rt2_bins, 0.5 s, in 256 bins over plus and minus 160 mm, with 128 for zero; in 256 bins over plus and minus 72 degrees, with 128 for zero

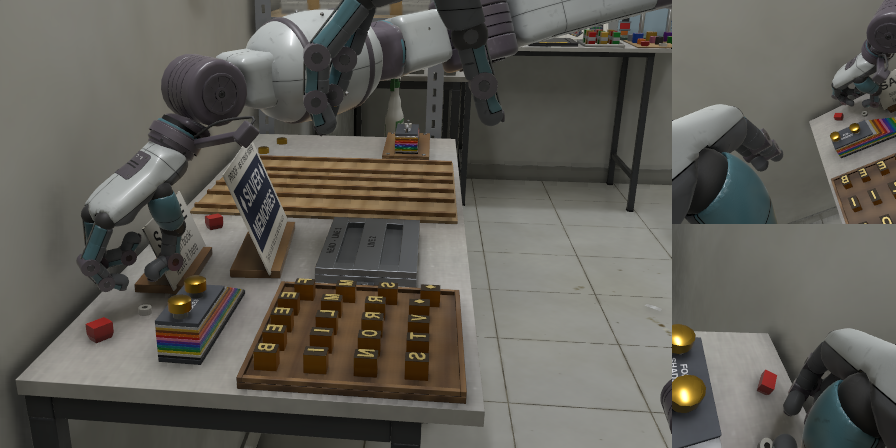R 910 323 40, 1 1 -100, 69 73 1, 10, tips 24 36 133, 26 79 135, 9 54 93. L 580 469 291, 0 0 -100, -98 -20 0, 119, tips 22 14 152, 30 -130 154, 6 -130 154. Base. Camera 545 1114 415, 14 -93 -34, -99 -15 0

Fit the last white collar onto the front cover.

0 126 127 118 128 128 128 234 128 128 128 128 128 128 128 128 128 128 128 128 128 128 128 0 128 128 128 128 128 128 128 128 128 128 128 128
